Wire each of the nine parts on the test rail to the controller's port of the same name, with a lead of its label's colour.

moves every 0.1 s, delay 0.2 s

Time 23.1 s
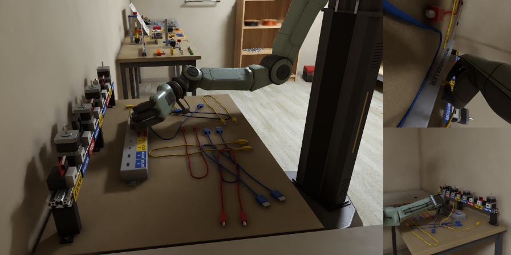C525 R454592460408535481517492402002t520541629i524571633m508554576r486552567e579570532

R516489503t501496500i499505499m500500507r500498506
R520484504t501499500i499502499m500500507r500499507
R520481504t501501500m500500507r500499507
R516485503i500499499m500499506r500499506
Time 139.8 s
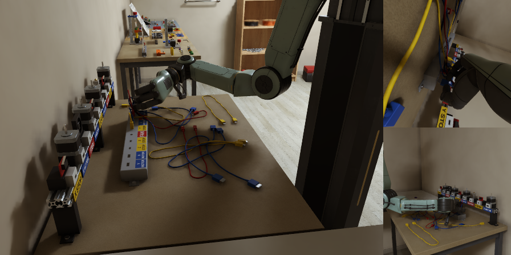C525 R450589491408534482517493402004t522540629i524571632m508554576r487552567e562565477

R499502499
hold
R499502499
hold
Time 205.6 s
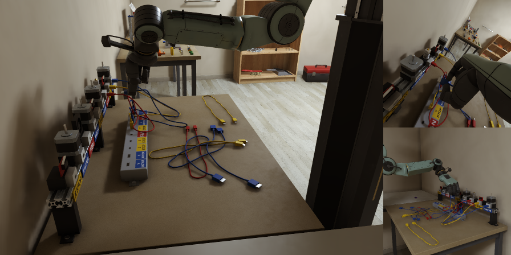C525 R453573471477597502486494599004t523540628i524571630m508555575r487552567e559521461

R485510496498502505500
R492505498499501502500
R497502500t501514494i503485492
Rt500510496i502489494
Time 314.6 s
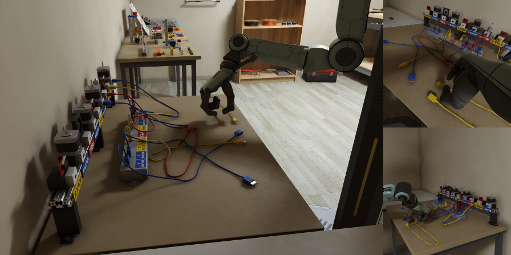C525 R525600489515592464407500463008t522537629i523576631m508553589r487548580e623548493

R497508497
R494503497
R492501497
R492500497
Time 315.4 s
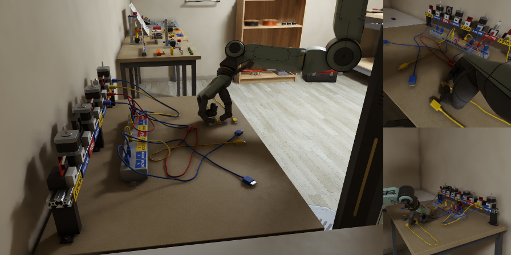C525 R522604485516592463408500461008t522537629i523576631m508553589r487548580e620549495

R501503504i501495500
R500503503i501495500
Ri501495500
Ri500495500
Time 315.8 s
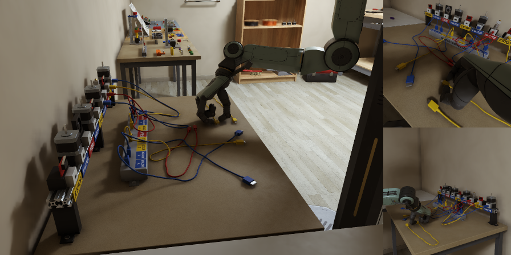C525 R521605486516592463408500461008t522536629i524574631m508553589r487548580e620549495

Ri500495500
Ri500495500
Rt501504499i501497498
R500501500t501513495i502490493m500500497r500501497
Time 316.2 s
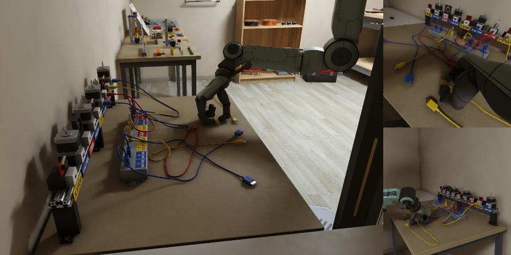C525 R521605486516592463408500461005t522536629i524568631m508553589r487548580e619549495

Rt502521490i504483488m500500496r500500496
R500500500t502522489i504481487
Rt503523489i505479486m500500496r500500496
Rm500500496
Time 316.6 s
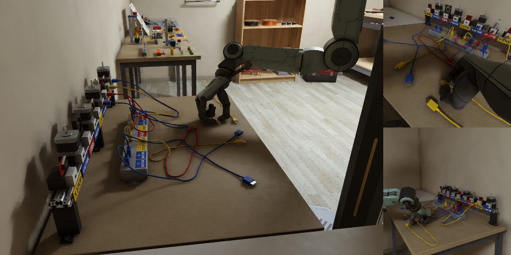C525 R521605486516592463408500461002t522539628i525566630m508553587r487548577e619549495

Rm500500496r500500497
Rm500500496r500501497
hold
Rm500500497r500501497
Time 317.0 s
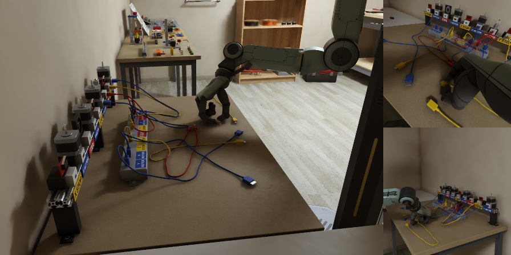C525 R521605486516592463408500461001t520539628i525566631m508553582r487548573e619549495

R500500500m500500497r500501497
R498496499500499501500
R495490498501497504500
R489484495503494507500t506522488i505478484m500501499r500502499
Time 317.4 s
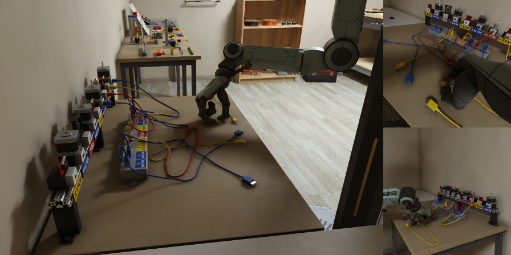C525 R521605486516592463408500461001t520540628i525566631m508553578r487550569e619549495

R484479493504491511500
R477477490505487516500
R472476488507485520500
R469475487508483522500
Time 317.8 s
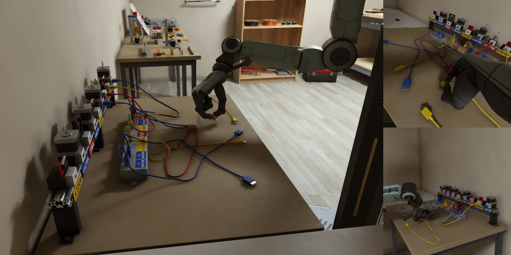C525 R516599484509594468412492453001t520540628i525566631m508554576r487552568e618549496

R469476487508483522500
R469477487508483522500
R470478486508483522500
R469479484508483523500
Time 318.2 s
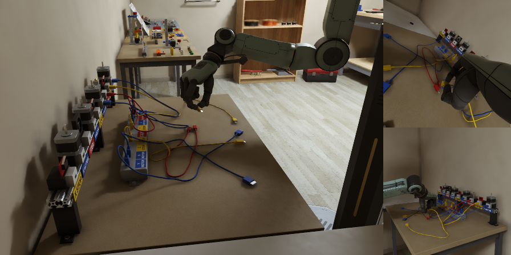C525 R502588479485596479432474431001t521540628i525566631m508554576r487552568e611549497

R470483479508484523500
R472491470509486524500
R474499462511487524500
R476505455511489525500
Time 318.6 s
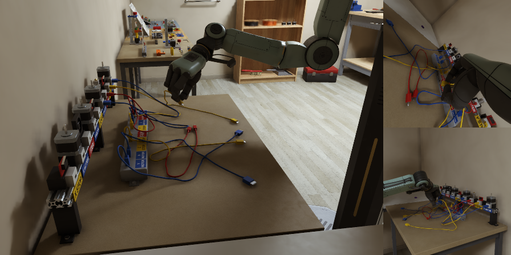C525 R487579471457589483463466413001t521540628i525566631m508554576r487552568e603548498

R475507452511489525500
R475509451512489525500
R475510452511490525500
R476512456510491523500
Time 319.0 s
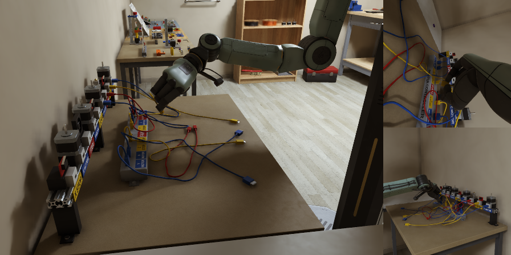C525 R475579453430570487492474404001t521540628i525566631m508554576r487552568e599547496

R477514462509492519500
R481516474507495512500
R485516485504497507500
R491512493t507522489
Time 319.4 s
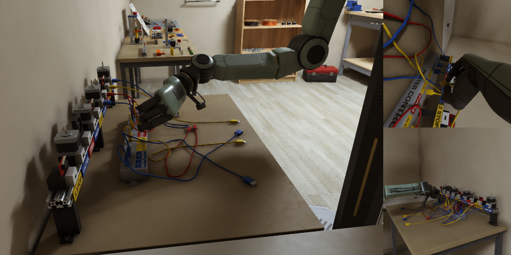C525 R463583433412545485512490401001t521540628i525566631m508554576r487552568e590545491

R496507497500499501500
R499503499
Rt503524487i505477484
R500500500500500500500
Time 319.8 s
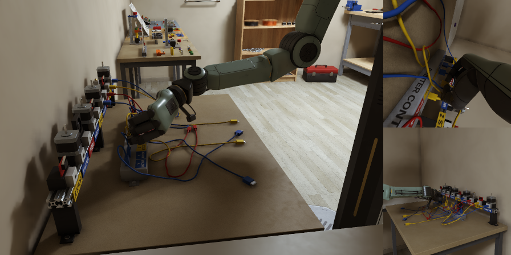C525 R458588428410539484515495401002t522539629i525566631m508554576r487552568e584544489

hold
hold
hold
hold
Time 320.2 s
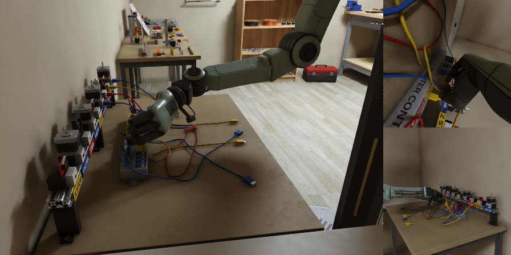C525 R458588428410539484515495401001t520540628i525566632m508554576r487552568e584543488

hold
hold
R500503501496500499500
R500506501492500499500
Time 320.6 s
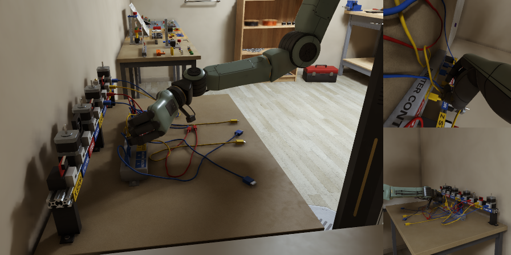C525 R458588428410539484515495401001t520540628i525566632m508554576r487552568e584543488

R500506501494500499500
R500505501
R499504501
hold
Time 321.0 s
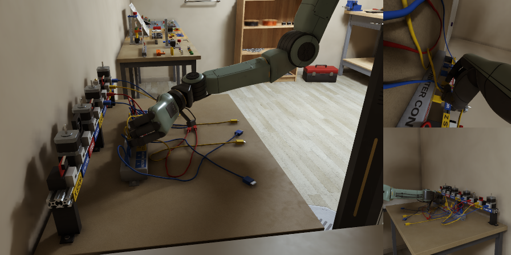C525 R458590428410539481515487402001t520540628i525566632m508554576r487552568e583543489

R498502500
R498503500t505524487i505476482
R498503499
hold
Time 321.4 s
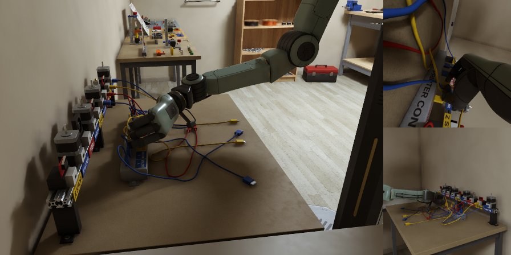C525 R458591428410539481515487402001t520540628i525566632m508554576r487552568e582543489

R498504499
R498505499
R499507500
R499508499
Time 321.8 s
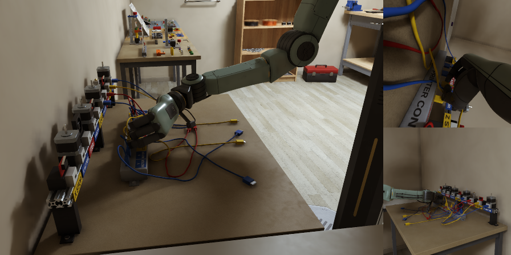C525 R458591428410539481515487402001t520540628i525566632m508554576r487552568e582543489

R498507499500500500500
hold
R498507499
hold
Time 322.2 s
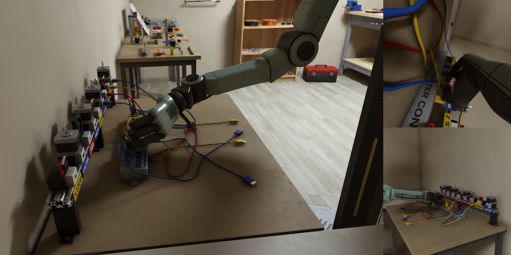C525 R458591428410539480515486402001t520540628i525566632m508554576r487552568e582543489

hold
R498506499
R499504499
R499502499
R498501500
R498499500
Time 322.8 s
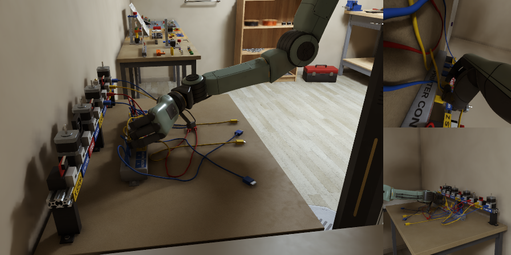C525 R458591428410539481515486402001t520540628i525566632m508554576r487552568e582543489

R499498500
R499496500
R499495500
R500494500
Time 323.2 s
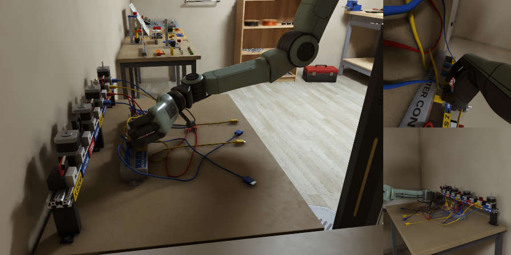C525 R458590428410539481515487402001t520540628i525566632m508554576r487552568e582543489

R500495500
R500497500
hold
hold
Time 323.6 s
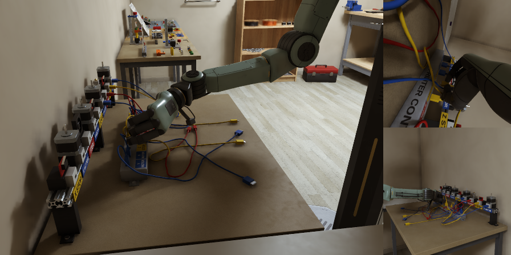C525 R458588428410539481515487402001t520540628i525566632m508554576r487552568e583543489

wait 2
R500503501
R500506501500499500500
R500506501
R500505501
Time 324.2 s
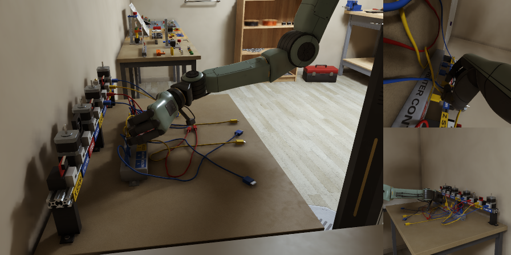C525 R458589429410539480515487402001t520540628i525566632m508554576r487552568e583543489

R500504500
R499503500500500499500
hold
R498503499
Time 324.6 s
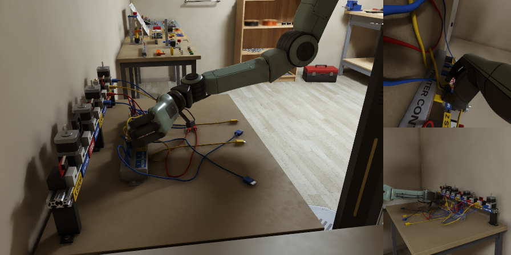C525 R458590429410539480516487402001t520540628i525566632m508554576r487552568e582543489

hold
R498503499
R498504499
R498505499
R498506499
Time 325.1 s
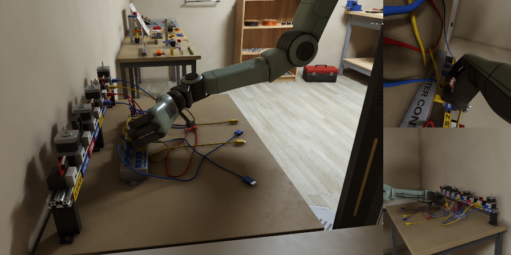C525 R458591429410540480516486402001t520540628i525566632m508554576r487552568e582543489

R498507499
R498507499
R498507499
hold
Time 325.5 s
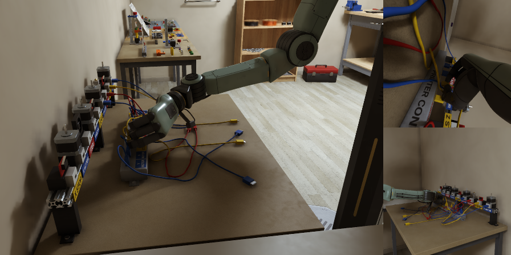C525 R458591429410540480516486402001t520540628i525566632m508554576r487552568e581543489

hold
R498504499
R498502500
R499500500502500501500
R500498501504500502500
R500499501504500503500
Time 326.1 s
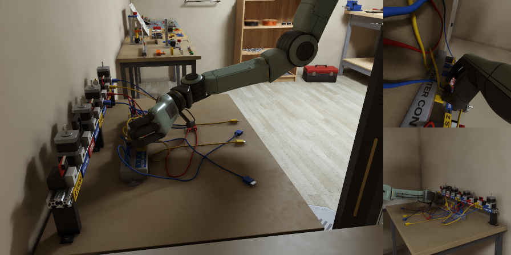C525 R458591429411540480516486402001t520540628i525566632m508554576r487552568e582543489

R501499500504500503500
R501501500
R500502500
R500502500
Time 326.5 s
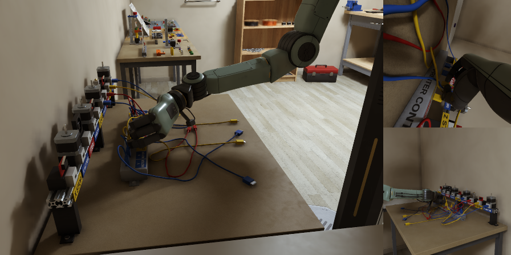C525 R458590429409538482516493402001t520540628i525566632m508554576r487552568e583543489

hold
R499502499
hold
R498501499
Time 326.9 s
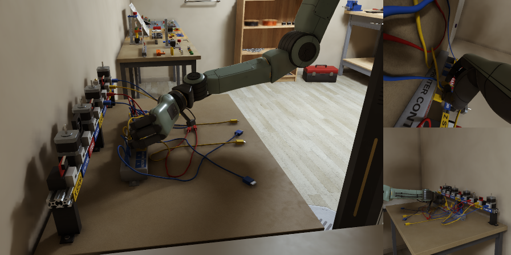C525 R458591429409538482516493402001t520540628i525566632m508554576r487552568e583543489

R497501498
R497501498
R497502498
R498503498
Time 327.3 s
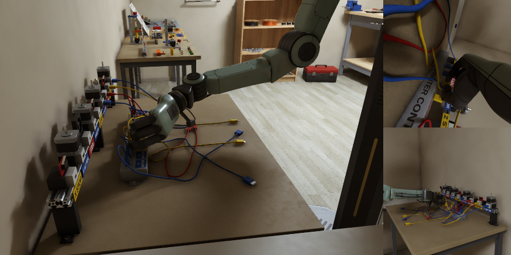C525 R458591429409538482517493402001t520540628i525566632m508554576r487552568e583543489

hold
R498504499
R498505500
R498505500
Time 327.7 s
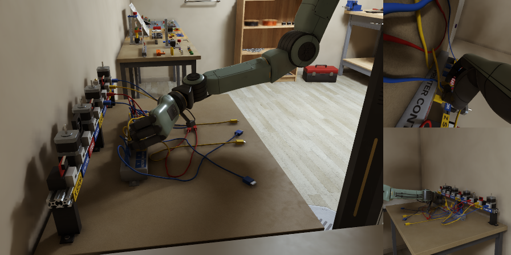C525 R458591428409537482517493402001t520540629i525566632m508554576r487552568e583543489

hold
hold
hold
hold
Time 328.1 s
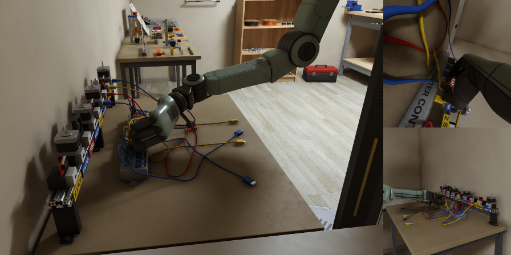C525 R458592428409537482517493402000t519541628i525566632m508554576r487552568e583543488

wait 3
R498503501
R499504501
R499505501499501500500
R500506501498501499500
R499506501498500499500
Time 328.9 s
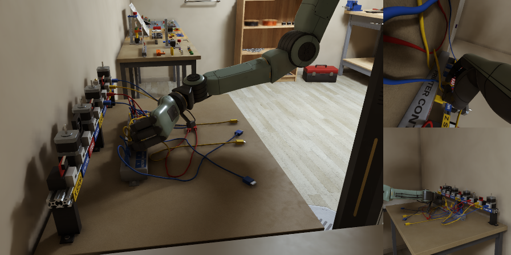C525 R458592429409537482517493402000t519541628i525566632m508554576r487552568e583543489

R499507501
R499507501499500500500
R499506501
hold
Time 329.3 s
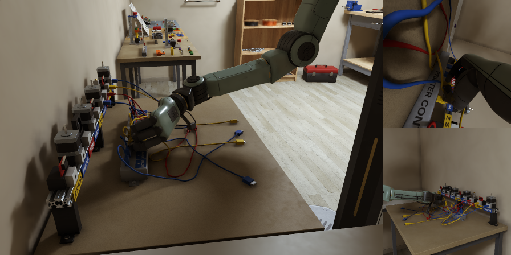C525 R459593429409537481516490402000t518541628i525566632m508554576r487552568e583543489

hold
hold
hold
hold
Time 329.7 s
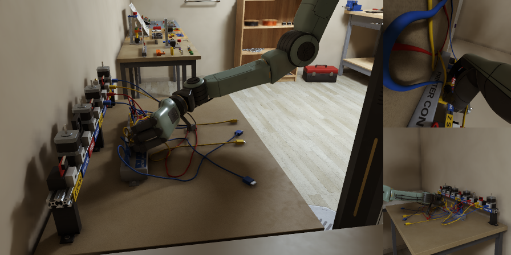C525 R459593429409537481516490402000t518541628i525566632m508554576r487552568e582543489

hold
hold
hold
hold
